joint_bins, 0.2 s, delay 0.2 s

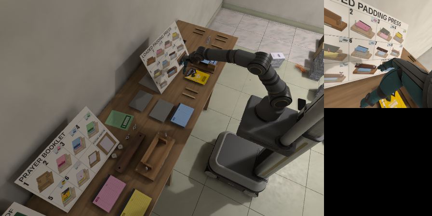R joints -19 36 -27 82 -1 32 60, 638 -32 142, 20 26 -94, 61 -79 -9, 81, tips 13 -10 103, 18 85 105, 3 90 106. Torso joints 503. Base. Camera 302 890 1097, 26 -50 -82, -89 -46 0

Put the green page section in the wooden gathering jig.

144 134 151 119 135 126 98 255 128 128 128 128 128 128 128 128 128 128 128 128 128
